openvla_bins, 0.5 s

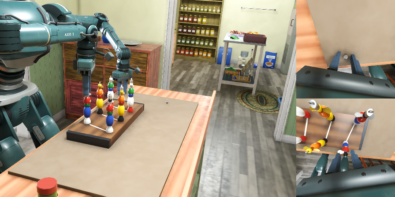R -223 -31 1048, -6 94 33, 5 33 -94, 31. L -139 -33 1535, -6 94 33, -60 23 -77, 31. Base. Camera 508, 6 -94 -33

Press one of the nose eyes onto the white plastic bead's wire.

128 128 128 128 128 128 73 128 128 128 128 128 128 1 128 128 128
